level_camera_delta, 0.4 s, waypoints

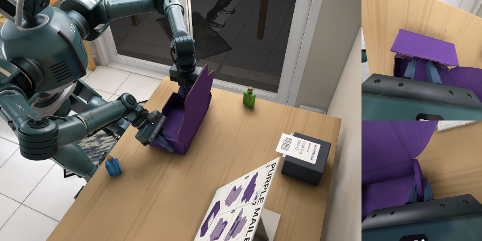R -101 823 621, 65 71 -29, -41 0 -91, 10. L -39 784 822, 1 100 -2, 93 -2 -38, 27. Base. Camera 852, -7 74 66, 100 9 0

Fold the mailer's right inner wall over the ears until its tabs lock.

R501518499500500500520 L501511501501500501501 B500500500
